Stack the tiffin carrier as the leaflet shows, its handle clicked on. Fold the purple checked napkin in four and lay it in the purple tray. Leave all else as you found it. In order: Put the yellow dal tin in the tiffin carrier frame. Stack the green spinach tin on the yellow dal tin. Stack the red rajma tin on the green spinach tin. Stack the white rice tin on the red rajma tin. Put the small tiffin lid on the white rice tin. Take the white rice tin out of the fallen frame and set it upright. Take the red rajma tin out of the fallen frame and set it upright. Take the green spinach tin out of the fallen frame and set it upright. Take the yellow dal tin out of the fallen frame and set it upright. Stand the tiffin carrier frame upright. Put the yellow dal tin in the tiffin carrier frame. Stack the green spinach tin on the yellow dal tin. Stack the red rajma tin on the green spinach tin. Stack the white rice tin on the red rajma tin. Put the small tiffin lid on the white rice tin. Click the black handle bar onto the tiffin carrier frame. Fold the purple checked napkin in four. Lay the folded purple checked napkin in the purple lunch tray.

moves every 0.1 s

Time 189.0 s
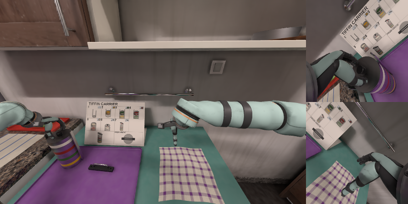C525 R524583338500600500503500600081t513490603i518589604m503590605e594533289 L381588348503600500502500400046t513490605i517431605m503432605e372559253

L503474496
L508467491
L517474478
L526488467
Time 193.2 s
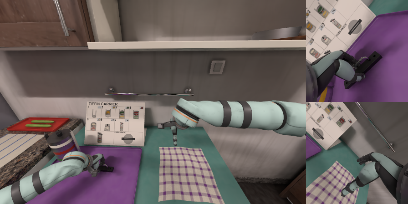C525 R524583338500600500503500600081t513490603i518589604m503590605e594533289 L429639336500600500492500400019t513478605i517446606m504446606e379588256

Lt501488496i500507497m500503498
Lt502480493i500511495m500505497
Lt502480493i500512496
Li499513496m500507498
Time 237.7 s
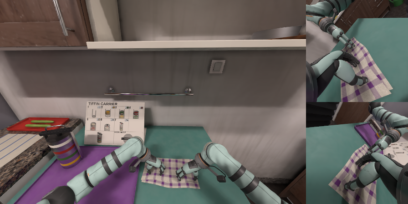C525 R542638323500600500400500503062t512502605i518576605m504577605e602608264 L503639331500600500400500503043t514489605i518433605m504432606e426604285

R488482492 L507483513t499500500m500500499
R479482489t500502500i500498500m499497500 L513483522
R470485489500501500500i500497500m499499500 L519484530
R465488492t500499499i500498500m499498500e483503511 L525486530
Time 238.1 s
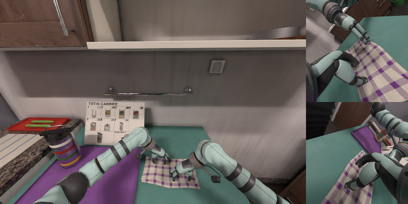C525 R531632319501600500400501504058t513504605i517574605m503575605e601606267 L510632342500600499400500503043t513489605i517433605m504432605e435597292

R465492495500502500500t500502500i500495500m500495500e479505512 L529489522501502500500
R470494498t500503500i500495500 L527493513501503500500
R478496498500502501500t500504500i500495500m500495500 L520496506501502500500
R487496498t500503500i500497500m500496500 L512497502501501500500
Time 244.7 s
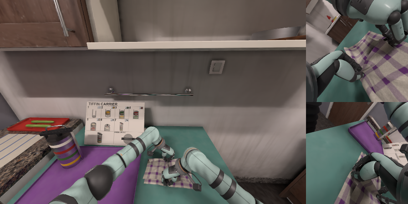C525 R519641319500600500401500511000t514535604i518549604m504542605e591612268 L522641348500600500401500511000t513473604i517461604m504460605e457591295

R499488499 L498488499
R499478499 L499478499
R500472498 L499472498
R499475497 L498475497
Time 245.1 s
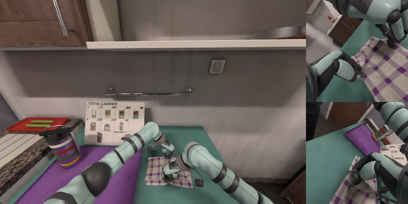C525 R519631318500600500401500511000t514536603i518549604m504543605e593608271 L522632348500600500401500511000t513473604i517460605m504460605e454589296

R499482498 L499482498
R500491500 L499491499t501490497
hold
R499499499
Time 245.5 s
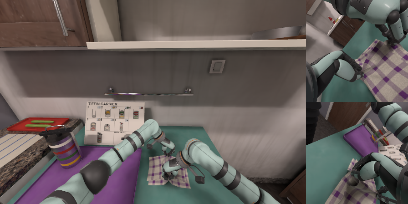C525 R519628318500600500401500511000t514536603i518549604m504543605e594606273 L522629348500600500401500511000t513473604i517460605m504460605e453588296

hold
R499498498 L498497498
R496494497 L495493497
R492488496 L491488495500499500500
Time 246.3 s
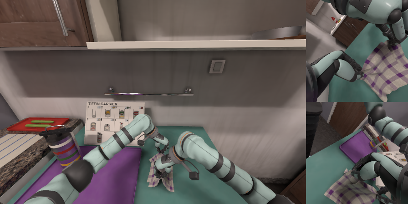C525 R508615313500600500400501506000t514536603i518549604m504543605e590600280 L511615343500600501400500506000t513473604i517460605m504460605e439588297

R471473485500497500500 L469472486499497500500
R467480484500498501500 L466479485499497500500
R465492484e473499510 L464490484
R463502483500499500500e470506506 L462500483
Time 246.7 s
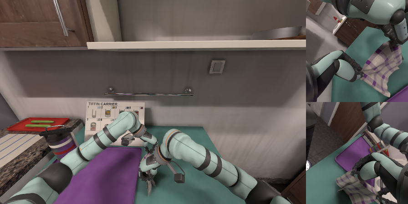C525 R494609307500600500400500503000t514536603i518549604m504543605e581595287 L496608337500600501400500502000t513473604i517460605m504460605e423588294

R463507483e470508503 L462506483
R464509484e471509501 L463509484
R465509486e471508499 L464510486
R466509489e470507499 L464510488
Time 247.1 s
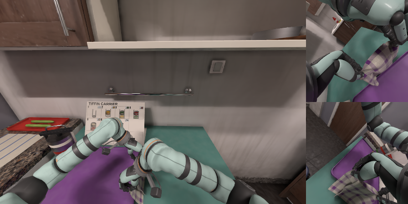C525 R478613300501600500400501502000t514536603i518549604m504543605e567598288 L479613330500600501400500502000t513473604i517460605m504460605e408592286

R466508492e472501500 L465508492
R467508495e477492505 L466508495
R468508498e480485508 L467509498
R469511500e478489505 L468511500
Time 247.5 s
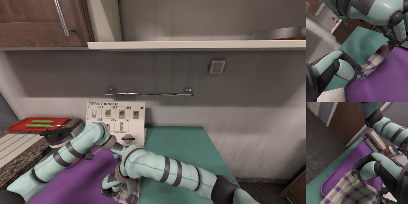C525 R463618299501600500400501503000t514536603i518549604m504543605e556595290 L464618328500600500400500502000t513473604i517460605m504460605e398593278

R470513501 L469513501
R471515501 L470515500
R473517501 L472517500
R476519500e478501494 L474519500
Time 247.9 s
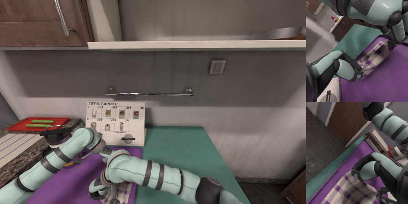C525 R450626299501600500400501502000t514536603i518549604m504543605e544595288 L451625329500600500400500503000t513473604i517460605m504460605e393595271

R480518500e483495498 L479518500
R484517500e486493500 L484516500
R487516500e487493499 L486516500
R488515500e488493499 L487516499
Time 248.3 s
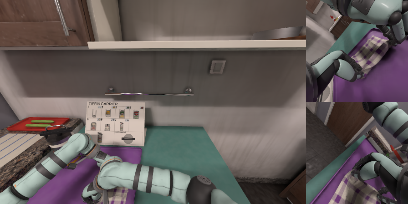C525 R442634299501600500400501503000t514536603i518549604m504543605e537592287 L443634329500600500400500503000t513473604i517460605m504460605e392598267

R490513500e489495498 L490513499
R493510499e491498498 L493510499
R497504500e495498499 L497505499
hold
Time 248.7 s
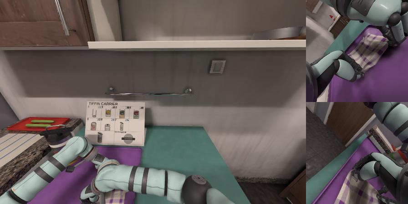C525 R439638300500600500400500503000t514536603i518549604m504543605e534590287 L440638329500600500400500503000t513473604i517461604m504460605e392600265

R501499499
hold
hold
hold
R502498499
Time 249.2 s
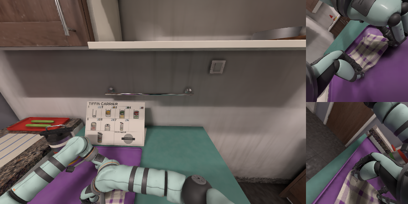C525 R439638300500600500400500503000t514536603i518549604m504543605e534590287 L440638329500600500400500503000t513473604i517461604m504460605e392600265

hold
hold
hold
R500499499t499504498i500499500m500498498 L499500499t501492497i500505498m500501499
R498498499t499495500i500505501m499506500e497494501 L497500500t501499499i501494501m500492501
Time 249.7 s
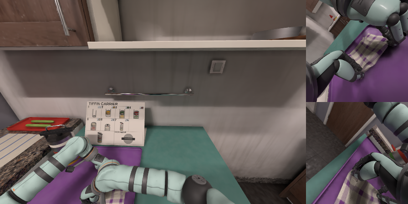C525 R439638300500600500400500503000t514536603i518549604m504543605e534591287 L439638329500600500400500503000t513473604i517461604m504460605e391600265

R496498499t499484501i500510501m499516500e494491502 L495499500t500507501i501482502m500482501
R495497500t499481502i500512502m500518501e493491501 L495498499t500510501i501477501m500481500
R496492499i500508501e495490502 L497496499t500510501i501479500m500483500
R498485499e497486505 L499493499i500488499m500492500
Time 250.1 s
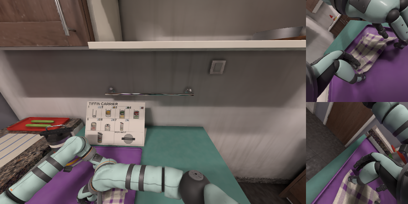C525 R437636300500600500400500503029t513519605i518561605m504560606e532586288 L437637329500600500400500503030t513481605i518438605m504439605e391599264

R501475498m500502500e500476510 L499488499i500497499
R504465496e504467514 L499484498i500501500
R512461494e513468515 L498480496500499500500
R522461493t500498500i500502500m500502500 L497477493500498500500t500502500i500499500m500498500
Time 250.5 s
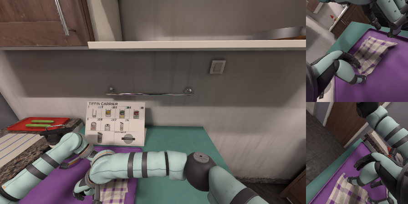C525 R440622298500600500400500503032t513517605i518561605m504561606e535573294 L436630328500600500400500502033t513483605i518438605m504438605e389596264

R533468495500503500500 L498474489500495500500t500505500i500496500m500496500
R541476496500507500500 L499473486500493500500t500502500i500498500m500498500
R545481496499508500500t500493500i500506500m500506500 L500473484500492500500t500507500i500494500m500494500
R546484496499508500500t500498500i500502500m500502500 L499474483499492500500t500502500i500498500m500498500
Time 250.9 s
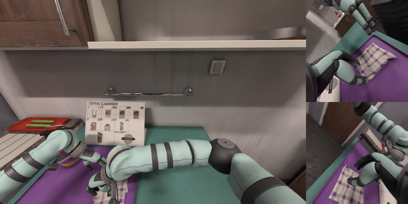C525 R458612297500600500401499513040t513513605i518566605m504566606e552566299 L435619322499600501400500491042t513488605i518433605m504433605e382590259

R547486497500508500500t500493500i500506500m500506500 L499476484499493500500t500507500i500493500m500493500
R546486497500507499500t500499500i500501500m500501500 L499477486500493500500t500502500i500499500m500499500
R543487497499506499500t500493500i500507500m500507500 L500480488500494499500t500507500i500494500m500494500
R538489498499506499500t500498500i500502500m500502500 L500485490499496499500t500502500i500498500m500498500e495494494
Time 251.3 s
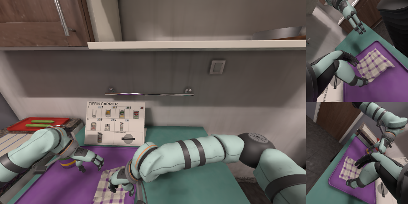C525 R477606296500600500403500523049t513509605i518570606m504570606e571560300 L435610317500600500402500481052t513493605i518428605m504428605e376583254

R527492498500505499500t500493500i500507500m500507500 L500490494500497500500t500507500i500493500m500493500e498498497
R517494498t500490500i500510500m500510500 L500493496t500511500i500489500m500489500
R508497499500501500500t500485499i500515499m500515499 Lt500515499i500485499m500484500
Rt500486498i500514498m500514499 Lt500512499i500488499
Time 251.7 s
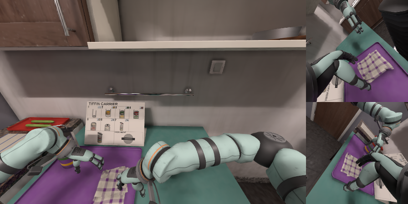C525 R483604296500600500404500527074t513497605i518583605m504583605e579558299 L434608316500600501402500479078t512506605i518415605m503415606e375582252

R501499499
Rt500495499m500505500 Lt500503499
Ri500501500 Lm500499500
hold
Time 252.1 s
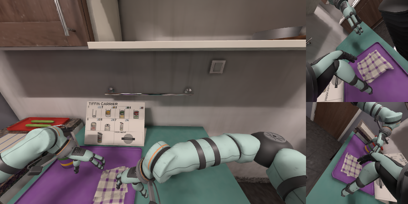C525 R483604296500600500404500527081t513489603i518589604m504590605e579558299 L434608316500600500402500479080t512510603i518412605m503411606e375582252

L502498499
hold
L502499499
hold
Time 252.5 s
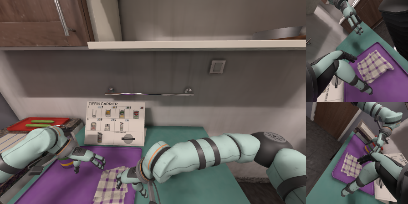C525 R483604296500600500404500527081t513489603i518589604m504590605e579558299 L435608316500600500402500479080t512511603i518412605m503411606e375582253

hold
hold
R497504500500498500500t500502500i500496501m500499500
R491510502500496500500t500506501i500492502m500497500
R483519505500493500500t500504501i500492501m500495500
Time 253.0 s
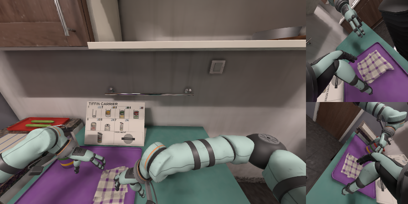C525 R480608297500600500403500522080t513493604i518584605m504588605e577560299 L435608316500600500402500479080t512511603i518412605m503411606e375582253

R475528506500489500500t500508501i500494500m500490500
R471533506500488500500i500496500m500488500
R470534507500487500500i500496500m500494500
R471533507501487501500t500504500i500495500m500495500 L501498498
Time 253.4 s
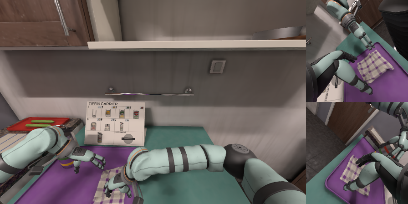C525 R467623300501600499400501503065t513500605i518578606m504578605e564571299 L435608316500600500402500479080t512511603i518412605m503411606e376582253

R473532506501488501500t500504500m500497500
R480527504500492501500t500502500i500501500m500499500
R488521502500496501500t500504500i500498500m500498500 L501498499
R494517500501498501500t500501500i500499500m500499500
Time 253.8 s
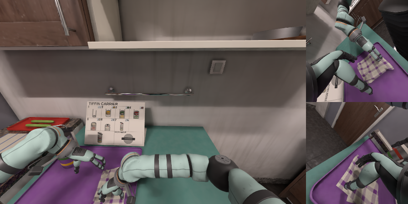C525 R459635302500600499400500493059t513503605i518575605m504575605e554580296 L435608315500600500402500479080t512511603i518412605m503411606e376582253

R498515500t500502500i500498500
R500511500
R500507499
hold
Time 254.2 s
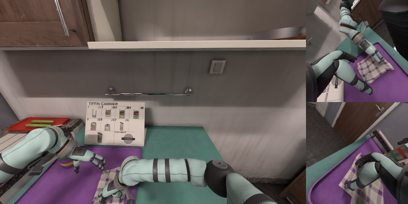C525 R458640302500600500400500492057t513504605i518574605m504574605e552584295 L435608316500600500402500479080t512511603i518412605m503411606e375582253

Ri500501500
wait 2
R502500500500499499500
R502500502500497499500m500501501
R502501503500496500500i500501500
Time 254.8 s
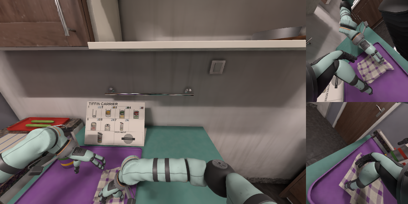C525 R458640303500600500400500490058t513504605i518575605m504575605e552584295 L435608316500600500402500479080t512511603i518412605m503411606e376582253

R502501504500496500500
R502501505500497499500
R502501505500497499500
R503501504500497500500t499499499m499500500
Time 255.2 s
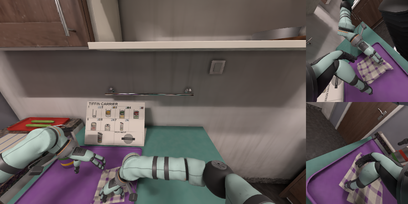C525 R458640305500600500401500485058t513505605i518575605m504575605e551584295 L435608316500600500402500479080t512511603i518412605m503411606e376582253

R503501503500497500500m498500500
hold
hold
hold
Rt499499501
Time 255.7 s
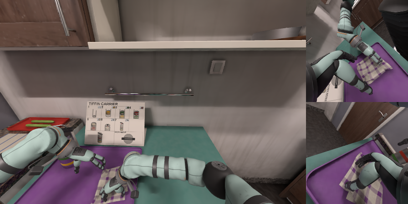C525 R458640306499600500402499482058t513504604i518575605m503575605e551585295 L435608316500600500402500479080t512511603i518412605m503411606e376582253

R501497500i500499500
R502491500m499499501
R503485498500501499500m500499500
R506482495500502499500m501500500
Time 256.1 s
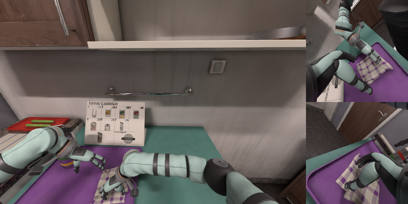C525 R459636305500600500401500483059t512503605i518574605m502574605e552583295 L435608315500600500402500479080t512511603i518412605m503411606e376582253

R514478492501504500500t500498500i500503500m501502500
R524473489500509500500m501503500
R531470488500512500500t500494500i500506500m500506500
R534469487500513500500t500494500i500506500m500507500
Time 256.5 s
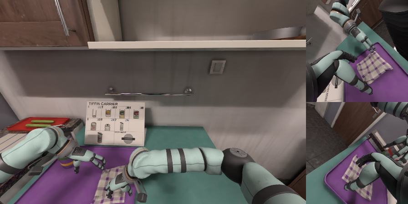C525 R470624301500600501400500497067t512499605i518579606m503579606e564575298 L435608316500600500402500479080t512511603i518412605m503411606e376582253

R535468486499513500500t501495500i500505500
R534469486499512500500t501493499i500507499m500508500
R528474489499510500500m500505499
R519482492500507500500t500494499i500506499m500506500
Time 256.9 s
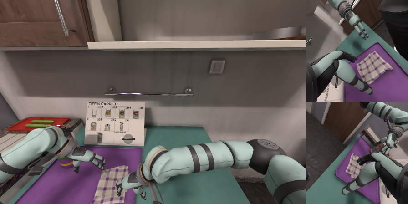C525 R483612296499600500401499514081t513492604i518587605m503587605e578565298 L435608316500600500402500479080t512511603i518412605m503411606e375582253

R511489495500504499500
hold
hold
hold
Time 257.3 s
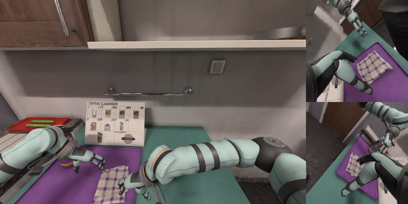C525 R485611296500600500401500517081t513489603i518590604m503590606e581562298 L435608316500600500402500479080t512511603i518412605m503411606e375582253

hold
hold
hold
hold
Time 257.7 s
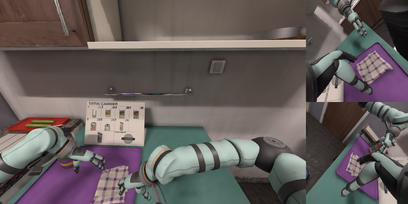C525 R485611296500600500401500516081t513489603i518590604m503590606e581562298 L435608316500600500402500479080t512511603i518412605m503411606e375582253

hold
hold
hold
hold
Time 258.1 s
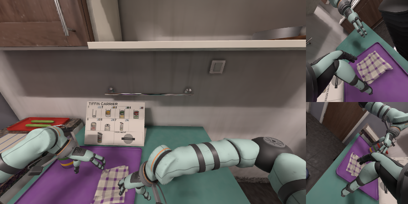C525 R485611296500600500401500516081t513489603i518590604m503590606e581562298 L435608316500600500402500479080t512511603i518412605m503411606e375582253

done
